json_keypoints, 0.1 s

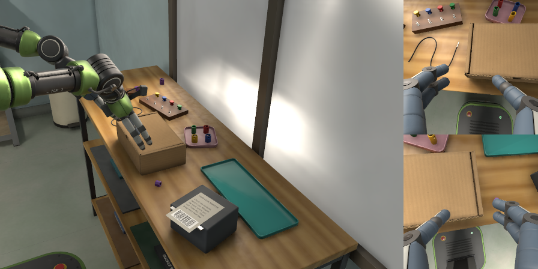R 418 -91 112, 39 -16 -91, -6 -99 15, 68, tips 0 -42 146, 12 42 147, -12 43 147. L 391 88 123, 60 11 -80, 0 -99 -13, 68, tips 0 43 146, 12 -43 147, -12 -42 146. Base. Camera 117 -989 682, 42 75 -51, 88 -47 3
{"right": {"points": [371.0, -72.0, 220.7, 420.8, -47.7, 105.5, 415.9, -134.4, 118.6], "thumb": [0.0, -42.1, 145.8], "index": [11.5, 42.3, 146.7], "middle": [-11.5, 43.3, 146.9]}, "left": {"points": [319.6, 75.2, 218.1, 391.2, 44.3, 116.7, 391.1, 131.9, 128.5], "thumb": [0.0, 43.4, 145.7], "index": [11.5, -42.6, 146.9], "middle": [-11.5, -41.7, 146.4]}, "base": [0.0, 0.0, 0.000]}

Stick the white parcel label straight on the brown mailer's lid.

{"right": {"points": [367.6, -118.3, 222.8, 421.8, -104.9, 111.4, 428.1, -169.9, 126.9], "thumb": [0.0, -30.1, 145.8], "index": [11.5, 30.3, 146.7], "middle": [-11.5, 31.3, 146.9]}, "left": {"points": [385.0, 81.3, 230.7, 441.9, 61.7, 121.5, 435.4, 128.7, 127.0], "thumb": [0.0, 31.4, 145.7], "index": [11.5, -30.6, 146.9], "middle": [-11.5, -29.7, 146.4]}}
